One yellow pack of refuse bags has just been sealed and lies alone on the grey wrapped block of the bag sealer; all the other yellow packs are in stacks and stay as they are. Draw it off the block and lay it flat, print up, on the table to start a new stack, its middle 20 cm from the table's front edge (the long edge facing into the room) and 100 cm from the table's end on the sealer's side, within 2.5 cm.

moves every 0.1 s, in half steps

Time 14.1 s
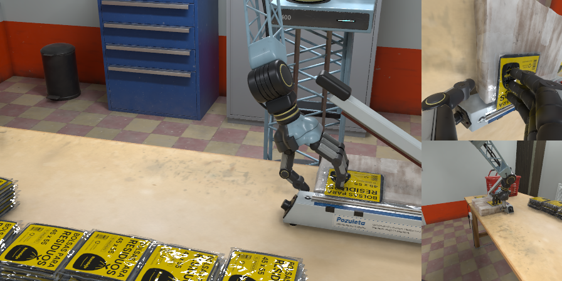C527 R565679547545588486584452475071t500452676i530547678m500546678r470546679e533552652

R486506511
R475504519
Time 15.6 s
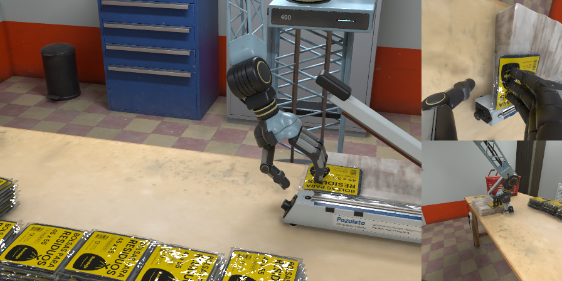C527 R554679554546587486584451475070t500452676i530545678m500546678r470546678e525549657

R503502499499498488500m500495500r500495500
R505504498495498482500t500505500i500495500m500495500r500495500
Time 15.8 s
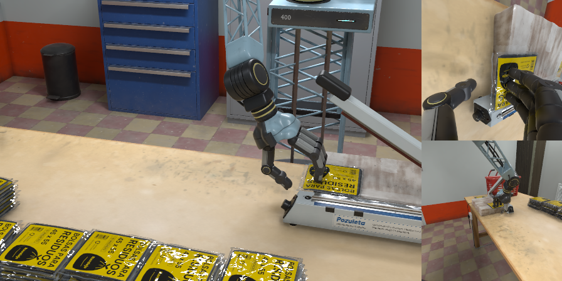C527 R554679554551585486582447476064t500456676i530543678m500543678r470543678e523551658

R507504499493500479500t500505500i500495500m500495500r500495500
R510504498494500477500t500505500i500495500m500495500r500495500
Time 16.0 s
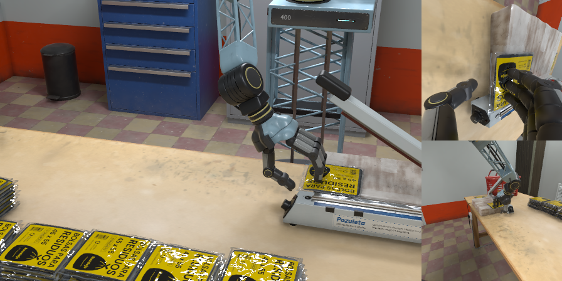C527 R555679554555582484578442477060t500457676i530541678m500541678r470541678e518555659

R511506496493500474500t500505500i500495500m500495500r500495500
R512504495491500473500t500505500i500495500m500495500r500495500
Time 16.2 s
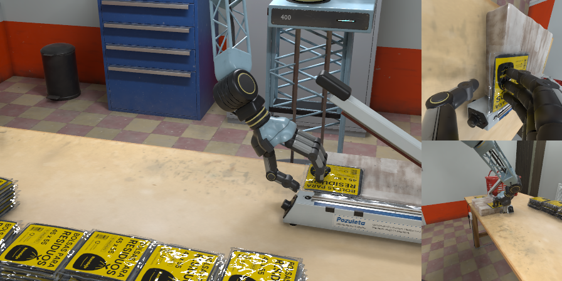C527 R557680553564575482572433479053t500461676i530537678m500537678r470537678e514560660

R508502497491502473500t500505500i500495500m500495500r500495500
R510500498492502476500t500505500i500495500m500494500r500495500
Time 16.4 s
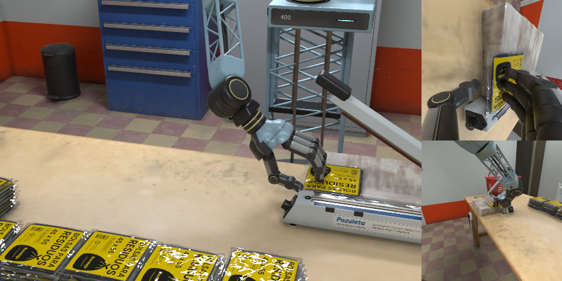C527 R558680553570568480565427481047t500463676i530534678m500534678r470534678e510565662

R511500496493500479500t500505500i500495500m500494500r500495500
R509498495494500481500t500505500i500496500m500494500r500495500
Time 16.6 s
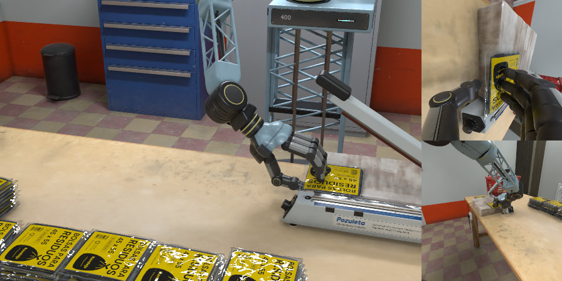C527 R559680553575563478560422483041t500466676i530531678m500531678r470531678e507570664

R507498499496500485500t500505500i500496500m500494500r500495500
R502494501498500490500t500505500i500496500m500494500r500495500
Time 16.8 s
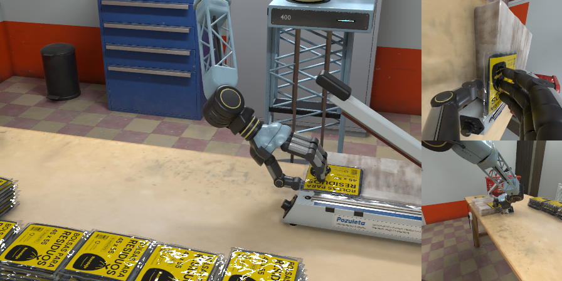C527 R560679552577559478557420483036t500468676i530530678m500528678r470529678e505574664

R497492501t500505500i500496500m500494500r500495500
R497488501t500505500i500496500m500494500r500495500
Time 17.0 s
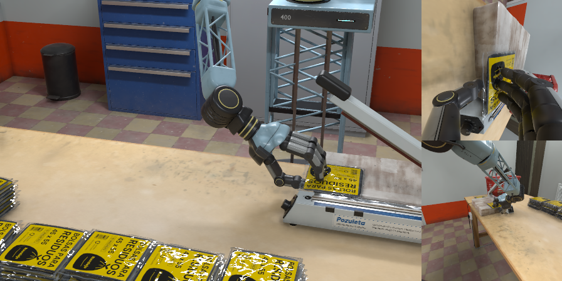C527 R559678552578558478555418483028t500472676i530527678m500523678r470525678e504574665

R497488501t500505500i500496500m500494500r500495500
R497488501t500505500i500496500m500494500r500495500
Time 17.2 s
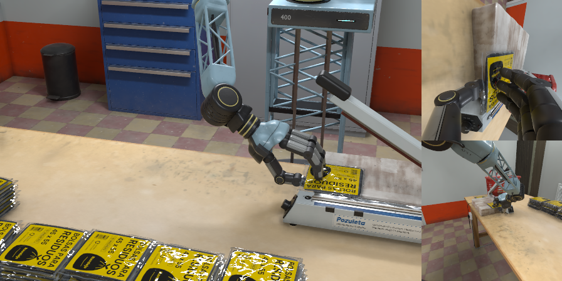C527 R559677553578558478555418483023t500474676i530525678m500521678r470523678e504573665

R497490501t500505500i500496500m500494500r500495500
R497490501t500505500i500496500m500494500r500495500
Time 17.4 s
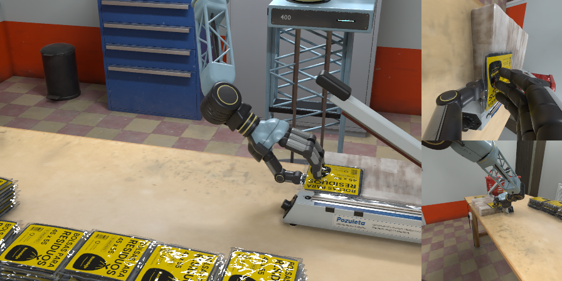C527 R559676553578558478556418483015t500478676i530522678m500516678r470519678e504573665

R497488501t500505500i500496500m500494500r500495500
R497488501t500505500i500496500m500494500r500495500
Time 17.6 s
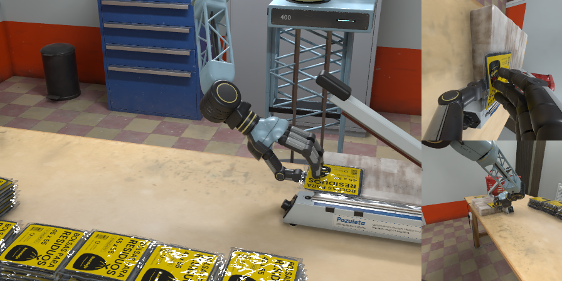C527 R558675553578558478555418483009t500480676i530519678m500513679r470516678e504572666

R499490502t500505500i500496500m500494500r500495500
R500492500t500505500i500496500m500494499r500495500
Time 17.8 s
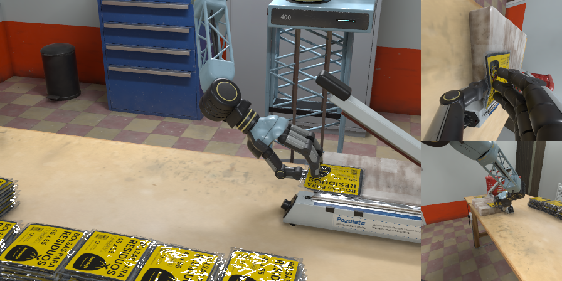C527 R558674553578558478555418483004t500483676i530517678m500510679r470513678e504571666

R500494500t500505500i500496500m500494499r500495500
Rt500505500i500496500m500494499r500494500
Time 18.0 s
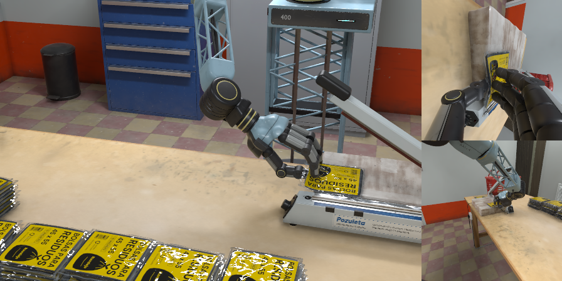C527 R559673553578558478555418483002t500484676i530515678m500509679r470510678e504571666

Rt500506499i500496500m500494499r500494499
Rt500502499i500496500m500497499r500494500
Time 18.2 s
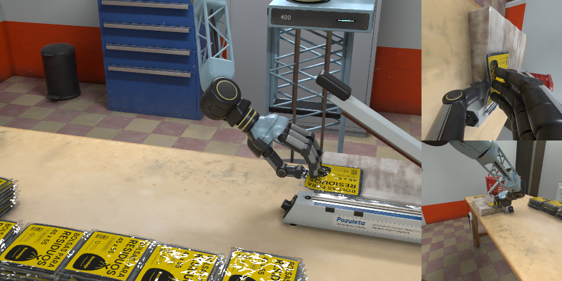C527 R558673553578558478555418483001t500485677i530512678m500509680r470507678e504571666

Ri500496500r500495500
Ri500496500
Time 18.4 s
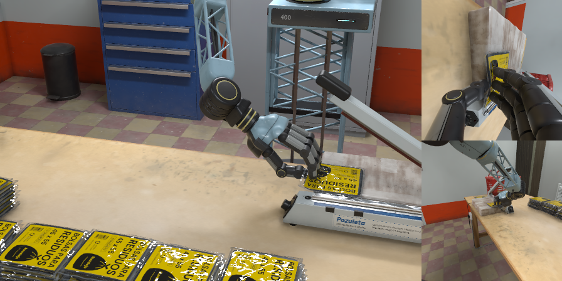C527 R558673553578558478555418483001t500484677i530510678m500509679r470504678e504571666

Ri500495500
Ri500495500
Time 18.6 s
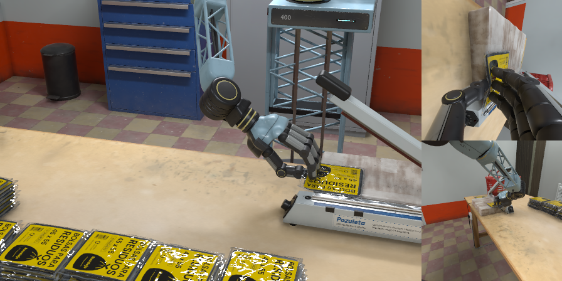C527 R558673553578558478555418483001t500484677i530508678m500508679r470503678e504571666

R492498503i500495500
R477498506t500503499i500500499m500496499
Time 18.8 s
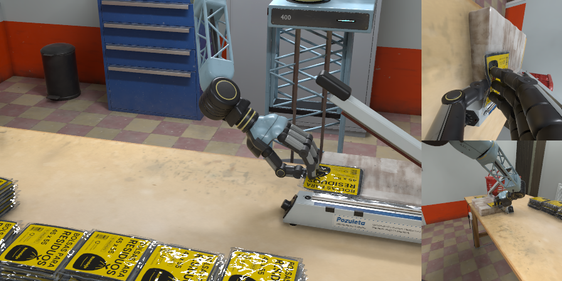C527 R557673553578558478556418483001t500484677i530505678m500508679r470503678e503571666

R454500513t500506498i500499499m500495498r500497499
R432504520t500509496i500498499m500493497r500496498
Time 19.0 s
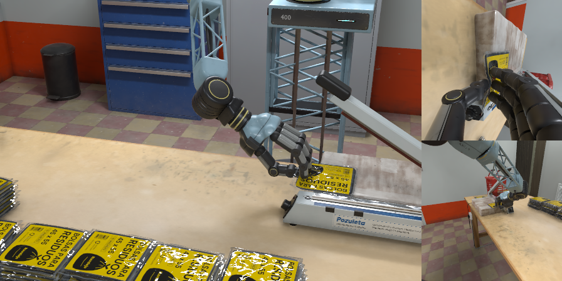C527 R552673555578558478556419483001t500484677i530505677m500508679r470502678e502571668

R417508524t500510496i500497499r500495498e479508521
R406512523499500502500t500510496m500492497
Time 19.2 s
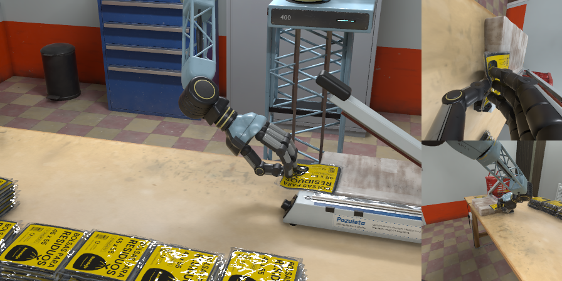C527 R543674557578558477556419483001t500486676i530504677m500509680r470500677e499572670

R402518523502500505500r500498499
R402524523503502508500
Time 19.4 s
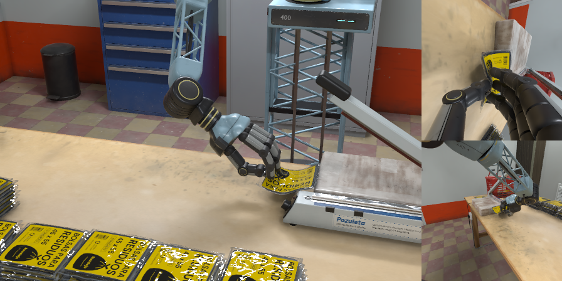C527 R532676559577560478557420483000t500486676i530503677m500510680r470499677e497573672

R404526519504502511500
R404528519503502513500
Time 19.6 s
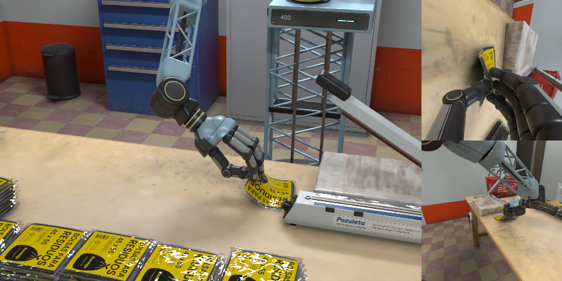C527 R522679561574563477560422482000t500486676i530503677m500510680r470499676e495575673

R404530518503502513500
R404532519505502513500
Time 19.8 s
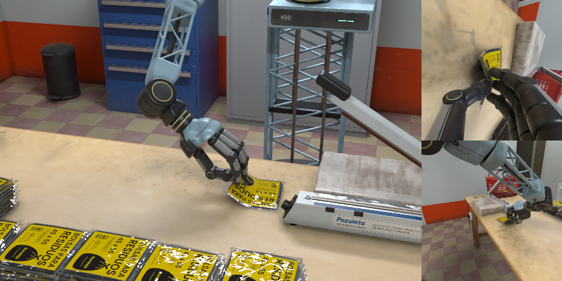C527 R515682563572565477562424481000t500486676i530503677m500510680r470499676e494578674

R404528519505502513500
R403524521503502513500
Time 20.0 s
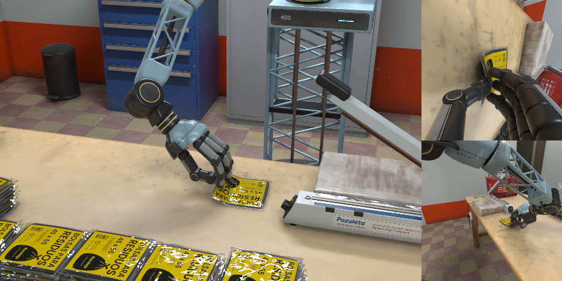C527 R502685565568570478566428479000t500486676i530503677m500510680r470499676e494580674

R412518521504502511500
R421514519504502511500
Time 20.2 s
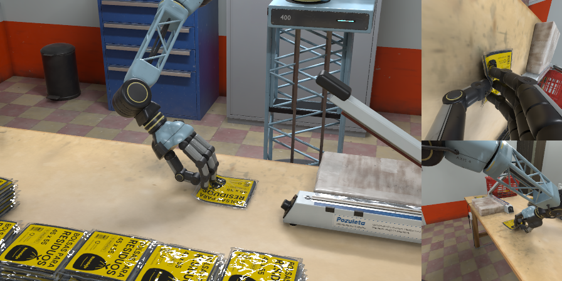C527 R493687567566572478569431478000t500486676i530503677m500510680r470499676e493584675

R438508516503502508500
R451504514
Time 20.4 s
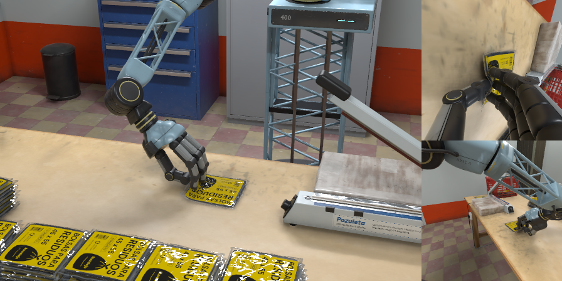C527 R487688569564574478570433477000t500486676i530503677m500510680r470499676e493586675

R464502509
R479500505
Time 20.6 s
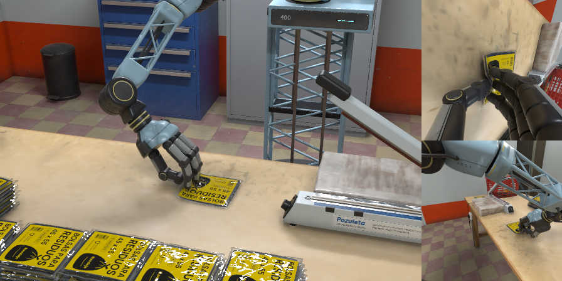C527 R483688570564574478570433477000t500486676i530503677m500510680r470499676e492588675

R492500503
hold
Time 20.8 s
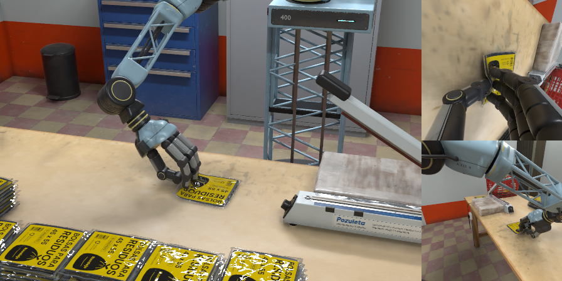C527 R482688570564574478570433477000t500486676i530503677m500510680r470499676e492588675

hold
hold
hold
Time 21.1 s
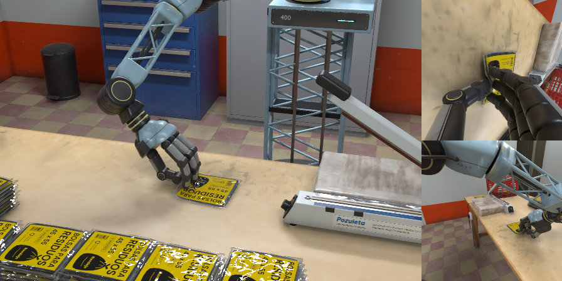C527 R482688570564574478570433477000t500486676i530503677m500510680r470499676e492589675

R499492502
R496486503501500503500t500504498i500504501m500495497r500504501
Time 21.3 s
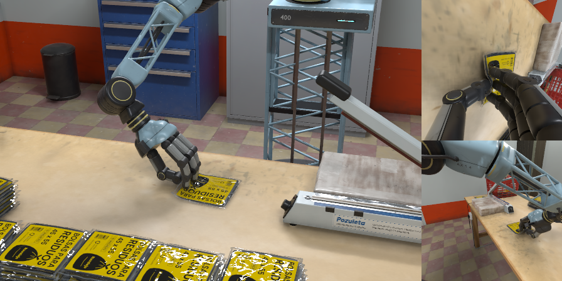C527 R482688570564574479570433477000t500486676i530503677m500510680r470499676e492588675

R489482504502500505500t500493499i500515501m500507498r500517502
R481484506504500511500t500483500i500518501m500516498r500520501
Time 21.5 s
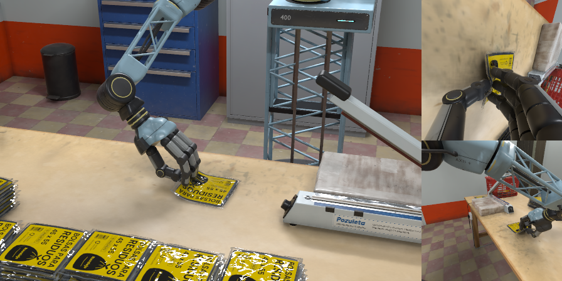C527 R482686570563575479571434476001t500486676i530505677m500510680r470501677e492586676

R468486511507500517500t500481501i500519501m500518499r500524501
R457484515508500524500i500516500m500515500r500519500
